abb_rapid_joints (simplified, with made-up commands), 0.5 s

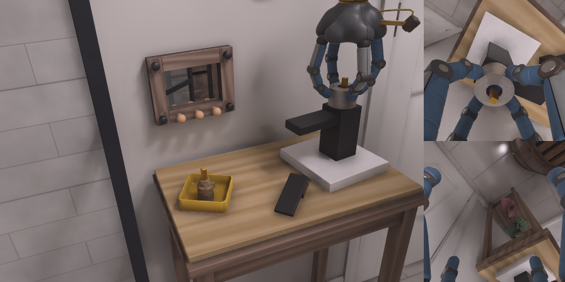R joints 52 45 -106 115 43 -97 -23, 496 -89 168, 0 0 -100, 0 100 0, 195, tips 0 -110 179, 109 0 179, 0 109 179, -109 0 179. L joints -56 57 97 100 -56 -89 -66, 640 223 203, 1 0 -100, -94 35 -1, 52, tips 0 36 178, 36 0 178, 0 -36 178, -36 0 178. Torso joints 541. Base. Camera 112 815 485, 79 -39 -46, -48 -88 -7
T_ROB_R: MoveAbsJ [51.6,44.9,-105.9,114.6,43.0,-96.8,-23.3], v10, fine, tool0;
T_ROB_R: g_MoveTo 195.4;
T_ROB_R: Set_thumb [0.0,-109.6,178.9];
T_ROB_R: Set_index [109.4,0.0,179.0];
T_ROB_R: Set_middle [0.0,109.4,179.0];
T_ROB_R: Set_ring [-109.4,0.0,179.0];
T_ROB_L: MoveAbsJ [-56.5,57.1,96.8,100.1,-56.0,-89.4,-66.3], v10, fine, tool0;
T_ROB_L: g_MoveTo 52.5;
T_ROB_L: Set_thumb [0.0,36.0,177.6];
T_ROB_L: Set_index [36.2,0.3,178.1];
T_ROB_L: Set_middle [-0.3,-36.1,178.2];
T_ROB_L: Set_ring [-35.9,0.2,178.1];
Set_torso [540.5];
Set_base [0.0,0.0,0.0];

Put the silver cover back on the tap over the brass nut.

T_ROB_R: MoveAbsJ [51.3,44.9,-105.7,114.3,43.1,-96.8,-23.4], v10, fine, tool0;
T_ROB_L: MoveAbsJ [-56.3,56.5,97.3,98.8,-55.3,-88.6,-65.7], v20, fine, tool0;
T_ROB_L: g_MoveTo 37.8;
T_ROB_L: Set_thumb [0.0,14.8,167.4];
T_ROB_L: Set_index [3.0,0.1,160.8];
T_ROB_L: Set_middle [-0.4,-2.1,160.1];
T_ROB_L: Set_ring [-1.9,0.2,160.0];
Set_base [0.0,0.1,0.0];
